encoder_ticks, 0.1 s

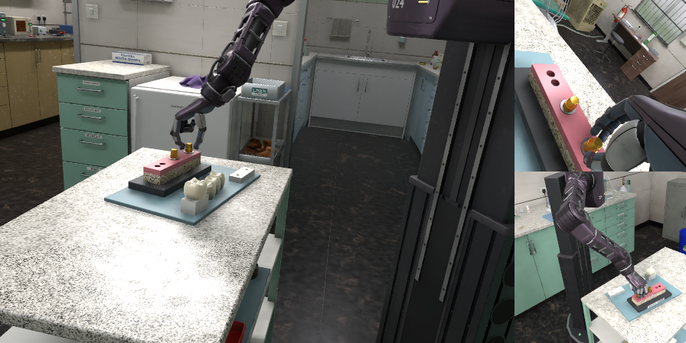R joints 68 73 -122 106 7 -39 106, 397 -362 78, -2 1 -100, 96 -28 -2, 19, tips 12 23 104, 20 55 105, 6 55 105, -8 34 55, -18 33 50. Torso joints 862. Base. Camera 576 609 360, -32 -89 -32, -95 31 8
2827,2883,663,3249,2126,1606,3253,19,12,23,104,20,55,105,6,55,105,-8,34,55,-18,33,50,862,0,0,2048

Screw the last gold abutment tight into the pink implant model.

2835,2896,654,3231,2097,1692,3185,10,12,27,104,20,50,105,6,50,105,-8,34,56,-18,33,50,862,0,0,2048
